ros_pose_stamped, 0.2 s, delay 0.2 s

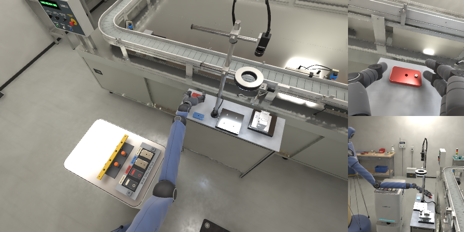R 1205 -454 7, 85 -27 -44, -24 -96 12, 86, tips 0 -55 177, 15 54 178, -15 53 178. Base. Camera 362 -465 1111, 49 12 -86, 13 -99 -7
pose: {position: {x: 1.2047, y: -0.4537, z: 0.0069}, orientation: {x: 0.847, y: -0.072, z: 0.514, w: 0.116}}
gripper: {position: 0.0858}
thumb: {thumb_x: 0.0000, thumb_y: -0.0551, thumb_z: 0.1765}
index: {index_x: 0.0152, index_y: 0.0535, index_z: 0.1778}
middle: {middle_x: -0.0152, middle_y: 0.0529, middle_z: 0.1784}
base: {forward: 0.0000, left: 0.0000, turn_left: 0.000}

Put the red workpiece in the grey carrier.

pose: {position: {x: 1.2054, y: -0.4555, z: -0.0021}, orientation: {x: 0.845, y: -0.070, z: 0.517, w: 0.120}}
gripper: {position: 0.0860}
thumb: {thumb_x: 0.0000, thumb_y: -0.0554, thumb_z: 0.1765}
index: {index_x: 0.0152, index_y: 0.0530, index_z: 0.1778}
middle: {middle_x: -0.0152, middle_y: 0.0528, middle_z: 0.1784}
base: {forward: 0.0000, left: -0.0001, turn_left: 0.000}
